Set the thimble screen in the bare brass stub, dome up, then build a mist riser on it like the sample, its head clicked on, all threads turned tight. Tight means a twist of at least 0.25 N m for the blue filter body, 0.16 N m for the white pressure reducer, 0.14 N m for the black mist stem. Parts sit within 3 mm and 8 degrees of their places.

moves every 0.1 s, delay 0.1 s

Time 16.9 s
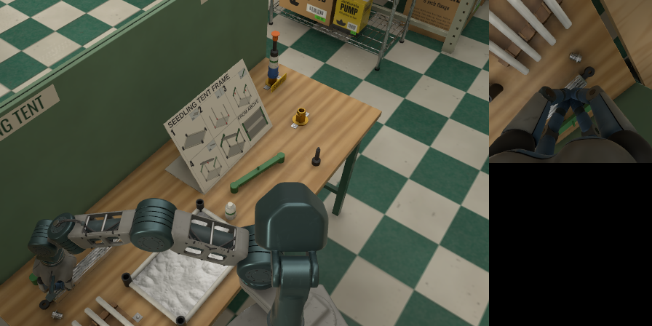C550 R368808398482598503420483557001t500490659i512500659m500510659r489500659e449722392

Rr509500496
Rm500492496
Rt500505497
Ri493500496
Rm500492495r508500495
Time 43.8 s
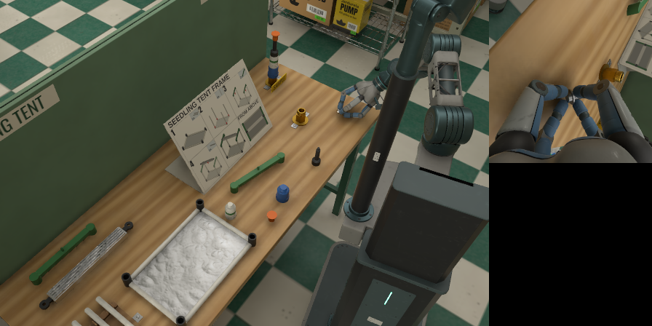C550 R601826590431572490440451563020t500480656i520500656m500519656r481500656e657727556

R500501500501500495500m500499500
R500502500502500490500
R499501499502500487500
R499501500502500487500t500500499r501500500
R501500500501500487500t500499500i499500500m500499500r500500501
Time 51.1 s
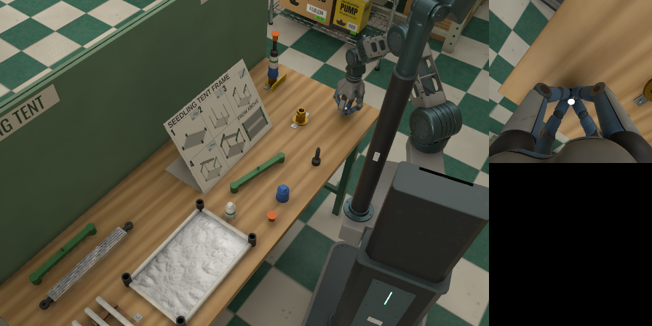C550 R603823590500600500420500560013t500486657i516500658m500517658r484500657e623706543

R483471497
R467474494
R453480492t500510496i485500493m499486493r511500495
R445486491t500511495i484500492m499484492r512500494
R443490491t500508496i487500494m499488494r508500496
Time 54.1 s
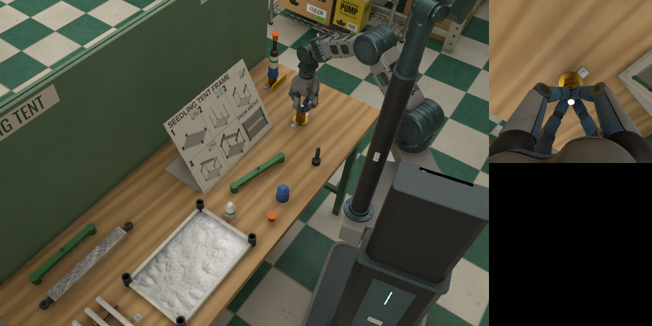C550 R557814582500600501420500560015t500485658i517500658m500519658r482500657e597708537

Rt500491499i507500499m500507499r493500500
Ri506500500m500507500
Rt500495500i504500500m500502500r497500500
hold
R500496500500497500500t500488500i512500500m500511500r488500500
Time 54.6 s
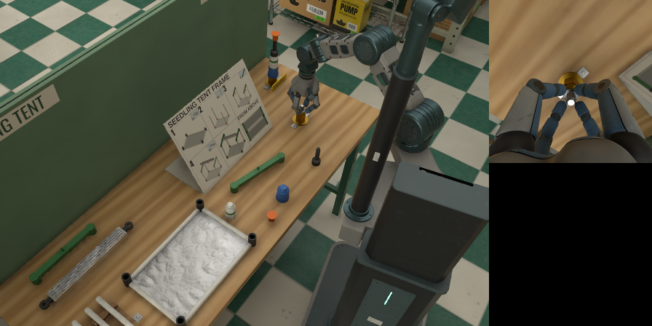C550 R557814582500600500420500560029t500476657i524500658m500524657r476500657e596708537

R500489500500492500500t500483500i517500500m500516500r483500500
R500481497500487500500t500486500
R498475490500482500500
R494475476500479500500
R490482458500478499500
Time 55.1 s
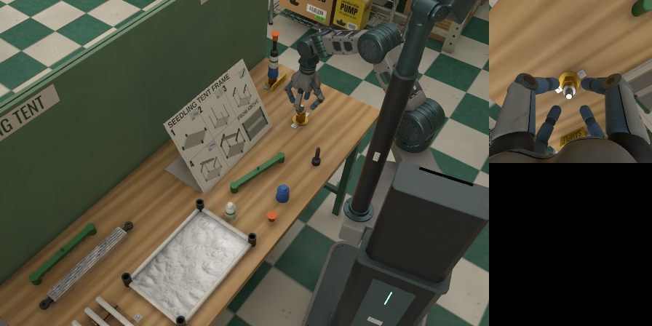C550 R556805579500600501409499541061t500460657i540500658m500540658r460500657e599705534

R486490444500478499500
R484496437499478500500
R484499435499478500500
R484501435499479500500
R484502435499479499500
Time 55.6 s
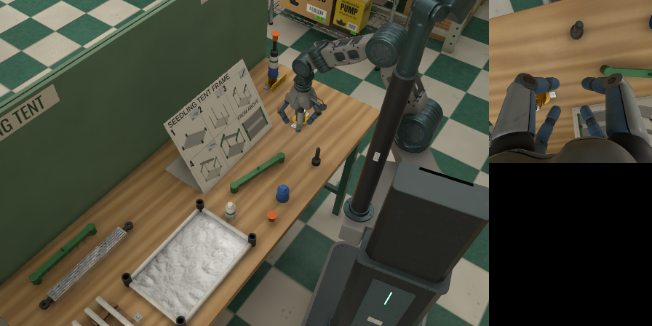C550 R549802548499600501400499501061t500460657i540500658m500540657r460500657e599695519

R484502435500478499500
R484502435500478500500
R484502435499478500500
R485503436499478500500
R484504436499478500500
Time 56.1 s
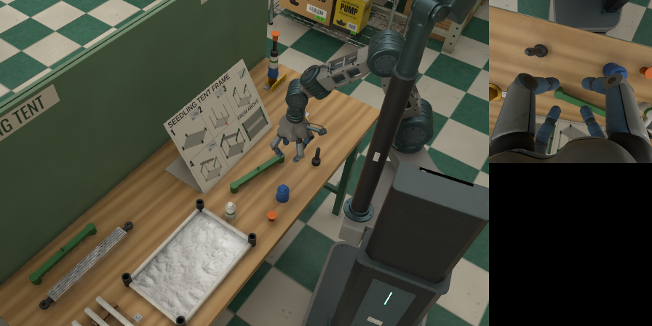C550 R539803509500600501410500457061t500460657i540500658m500540657r460500657e594691501

R486507442499478500500
R489511453500478500500
R492513467500481500500
R495512482499485500500
R498509493499490500500
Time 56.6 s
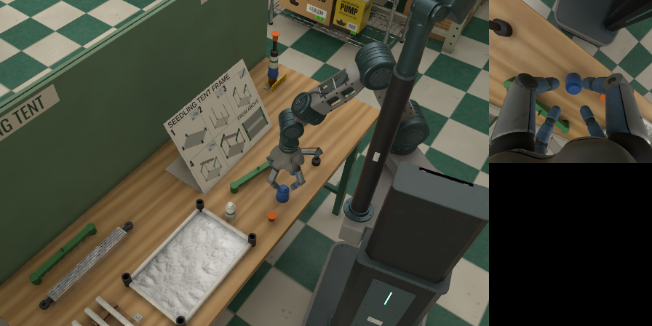C550 R534809487500600501431500428061t500460657i540500658m500540657r460500657e585693492

hold
R500501500500499500500
hold
hold
hold
R501505500
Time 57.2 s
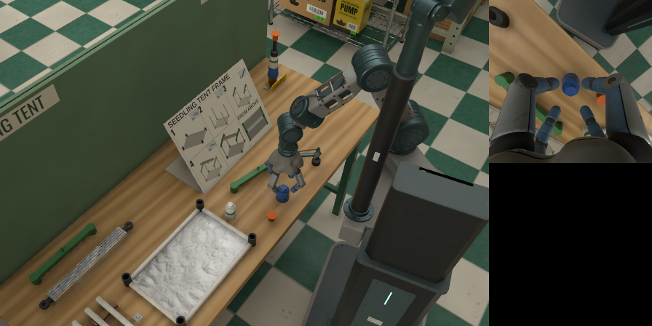C550 R534810487500600500434500425061t500460657i540500658m500540657r460500657e585693492

R501511499e496506500
R501518499e493511500
R501523500e487511499
R500523500e487511499
R499519500t500505500i495500500m500495500r504500500
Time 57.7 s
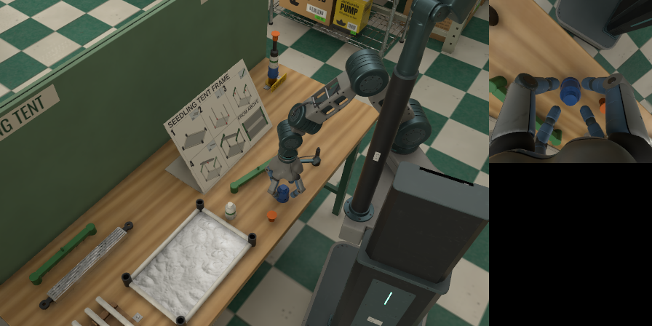C550 R534818487500600500434500425061t500460657i540500658m500540657r460500657e581697491

R501513500
R501508500t500505500i495500500m500495500r504500500
Rt500505500i495500500m500495500r504500500
Rt500505500i495500500m500495500r504500500
Rt500505500i495500500m500495500r504500500
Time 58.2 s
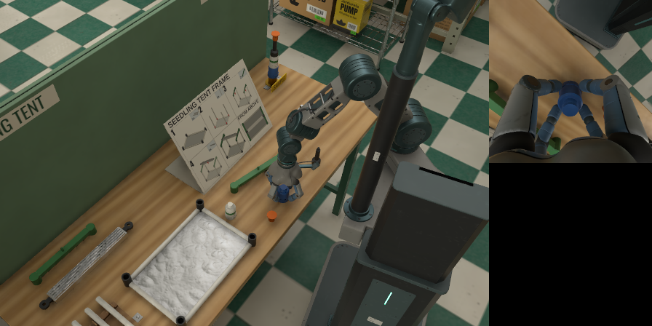C550 R534824487500600500434500425046t500468657i533500658m500533657r465500657e577701491

Rt500505500i495500500m500495500r504500500
Rt500505500i495500500m500495500r504500500
Rt500505500i495500500m500495500r504500500
R500500500t500499500i495500500m500500499r504500501
Ri500500499m500500499r504500500
Rt500505498i494500497m500493497r504500498
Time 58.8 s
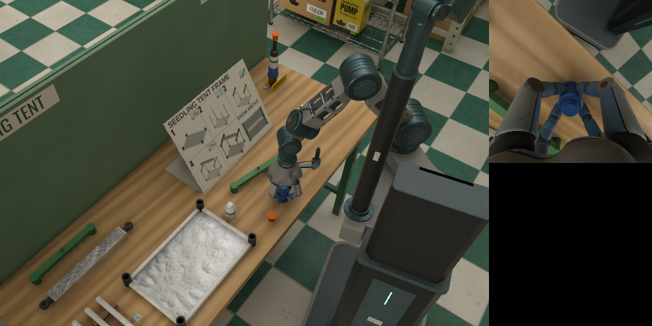C550 R534823487500600500434500425040t500471658i528500658m500530658r471500658e577701491

Rt500512496i486500494m500484495r512500495
R500498500t500514495i480500492m500480492r517500492
R500491500t500511496i483500494m500483494r514500494
R501482502500498500500i484500494m500483493
R502471507500494500500
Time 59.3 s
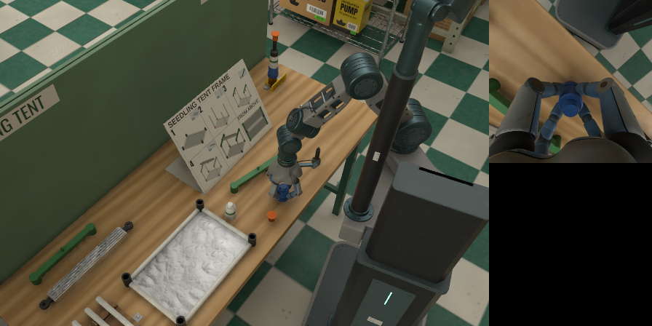C550 R534820487500600500435500424036t500473657i527500658m500528657r472500657e580699491

R504466516500489500500i484500493
R508468534500484500500t500512495i482500492m500481492r515500493
R512473550500481500500t500513495i480500491m500479491r517500493
R515480560500479500500t500515493i478500489m500477489r519500491
R516486563500479500500
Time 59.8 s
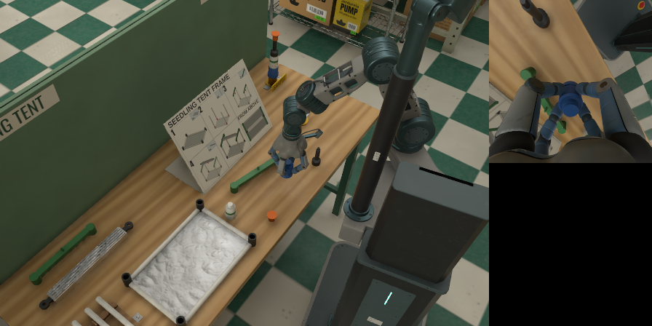C550 R538805504499600500456500410035t500474657i527500658m500528657r472500657e591693498

R516491564500479499500
R515493565501479499500t500514494
R515494565501479500500
R516494565500479500500
R516495565500479500500
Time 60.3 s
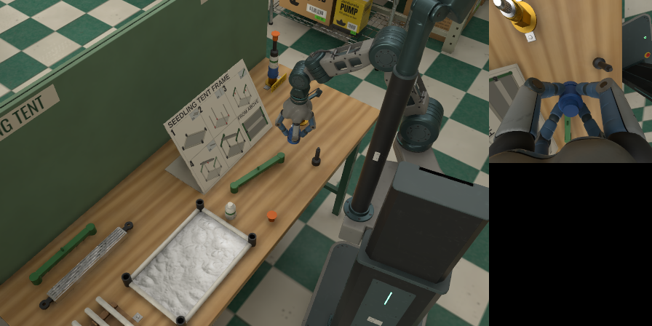C550 R547800542500600499498499400035t500474657i526500657m500528657r472500657e600695515

R516495564501479500500
R516495563501479501500
R515496560501479501500
R513499552501479500500
R509503540501480500500
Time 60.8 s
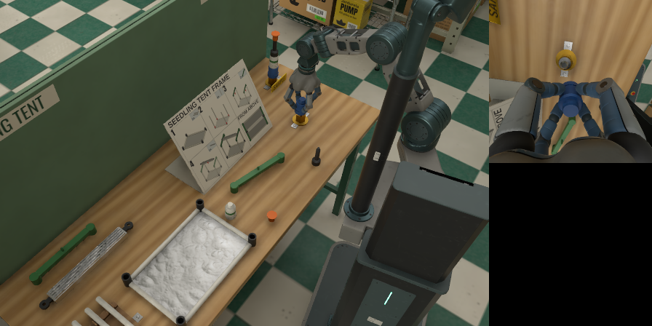C550 R555798575500600499537499407035t500474657i526500657m500528657r472500657e603702530

R505506525501484500500
R503507513501489500500
R501504504501494500500
Rt500512496i482501492m499480491r515501494
Rt500510496i484501493m499483492r512501495
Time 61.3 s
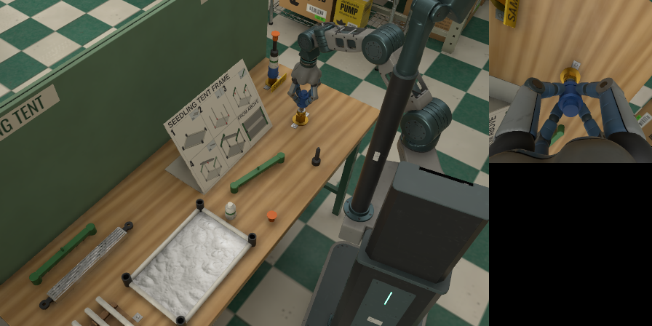C550 R557801582500600500553500415035t500474657i526500657m500528657r472500657e602706535

R500499500i484501493m499482492r512501495
R500502500i484501493m499483492r512501495
R500508500500498500500i484501493m499483492r513501495
R500515500500497500500i484501493m499483492r513501495
R500518500500496500500i484501493m499482492r513501495
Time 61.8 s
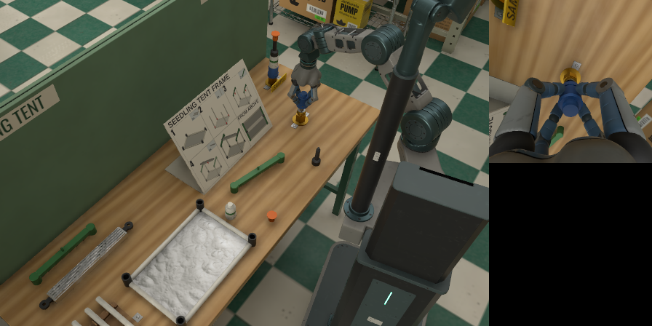C550 R557803582500600500555500416035t500473657i527500657m500528657r472500657e602706535

R501518500500496500500i484501493m499482493r513501495
R500513500i484501493m499482493r512501495
R500509500i484501493m499482492r512501495
R500507500i484501493m499482492r512501495
R500506500500504500500i484501493m499482492r512501495
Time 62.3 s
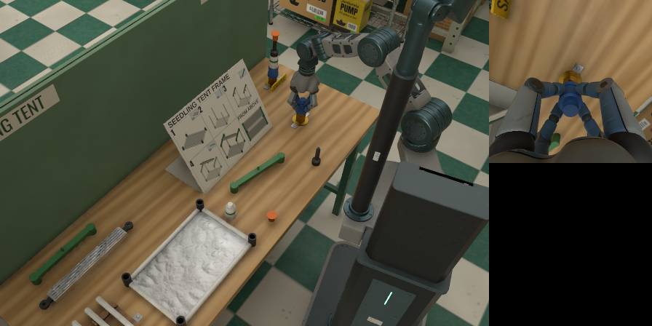C550 R557811582500600500558500418035t500473657i527500657m500528657r472500657e600710537

R500503500500514501500i484501493m498482492r512501495
R500502500500526501500t500512495i483501492m498481491r514501494
R500502500500542500500t500513495i481501491m498478490r516501494
R500502500500555500500t500514494i478501490m498476489r518501492
R500502500500560500500i478501490m498476489r519501492
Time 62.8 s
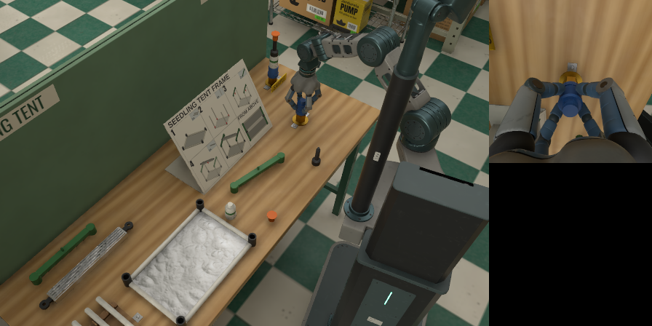C550 R557812582500600500502500400035t500474657i526500657m500528657r472500657e599709537

R500502500500560500500t500515494i478501490m498476489r518501492
R500502500500560500500i478501490m498476489r518501493
R500502500500560500500i478501490m498476489r518501493
R500502500500560500500i478501490m498476489r518501493
R500502500500561500500i478501490m498476489r518501492
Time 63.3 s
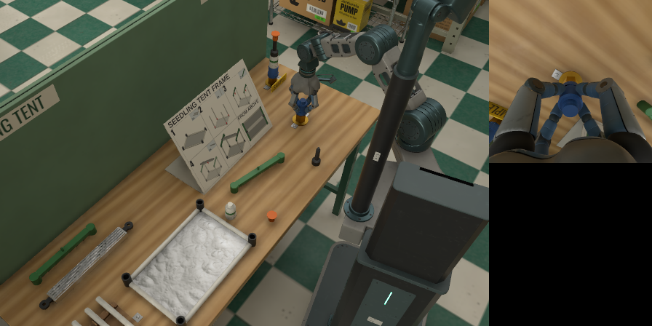C550 R557812582500600501412500453035t500474657i526500657m500528657r472500657e597707536

R500502500500561500500i478501490m498476489r518501492
R500502500500560500500i478501490m498476489r518501492
R500502500500560500500i478501489m498476488r518501492
R500502500500560500500i478501489m498476488r518501492
R500502500500560500500i478501489m498476488r518501492
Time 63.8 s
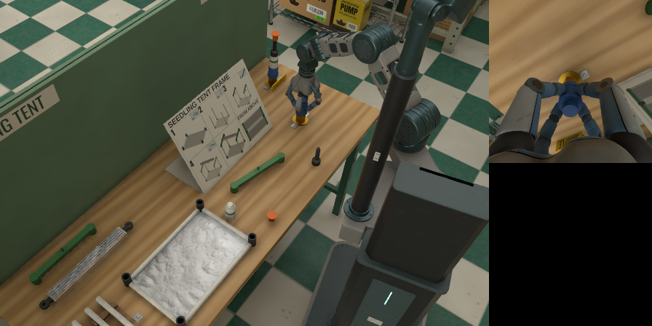C550 R557812582500600501413500549035t500474657i526500657m500528657r472500657e595706536

R500502500500561500500i478501489m498476488r518501492
R500502500500561501500i478501489m498476488r518501492
R500502500500560501500i478501490m498476488r518501492
R500502500499560500500i478501490m498476488r518501492
R500502500499560500500i478501489m498476488r518502492
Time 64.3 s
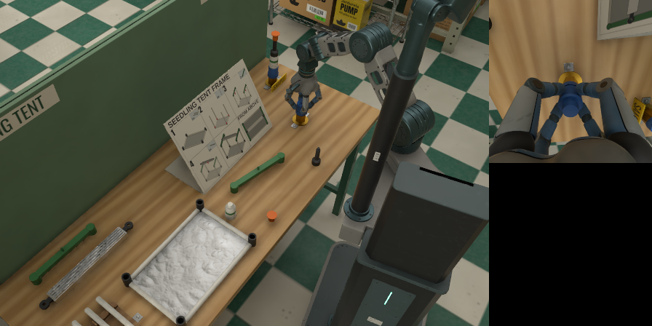C550 R556812582500600500517500599035t500474657i526500657m500528657r472500657e592705535

R500502500500560500500i478501489m497476488r518502492
R500502500500560500500i478502489m497476488r518502492
R500502500500561500500i478502489m497476488r518502492
R500502500500561500500i478502489m497476488r518502492
R500502500500560500500i479502490m497476489r518502493
